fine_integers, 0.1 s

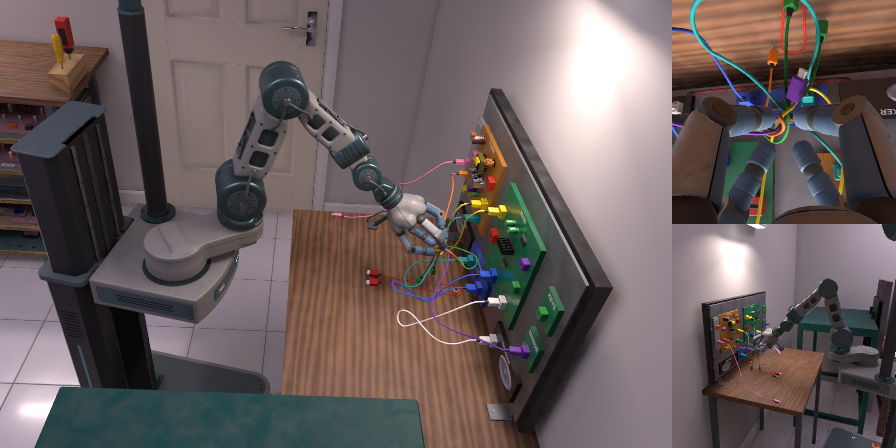R 660 205 167, 76 0 -65, 46 70 54, 32, tips 0 -25 158, 25 0 157, 0 26 158, -25 0 157. Base. Camera 528 -918 1068, -9 78 -62, 98 18 9
66010,20527,16742,8891,21310,4135,3166,0,-2501,15769,2546,0,15696,0,2565,15764,-2535,0,15692,0,0,0

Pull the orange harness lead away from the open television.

66346,20455,16437,8891,21308,4142,3176,0,-2523,15777,2643,0,15746,0,2626,15743,-2631,0,15742,3,0,-3
